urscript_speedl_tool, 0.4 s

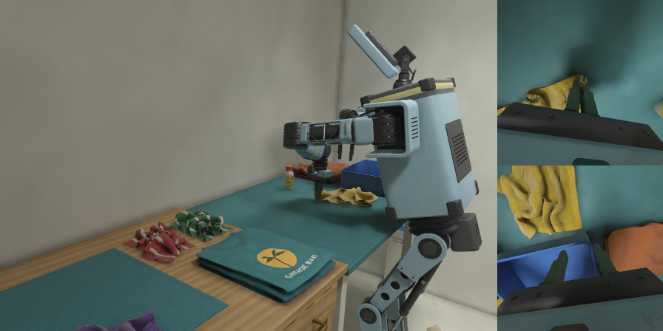R 494 412 1892, -1 100 -3, -78 1 63, 48. L 330 546 1699, -1 100 0, -62 0 79, 5. Base. Camera 1381, 0 24 97, 100 -2 0

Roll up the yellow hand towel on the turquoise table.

speedl(in_tool([0.075, -0.013, 0.064, -0.01, -0.04, 0.00]), a=5) # right
rq_move(150) # right
speedl(in_tool([0.081, -0.018, 0.003, -0.01, -0.01, -0.34]), a=5) # left
rq_move(245) # left
set_base([0.000, 0.000, 0.000])
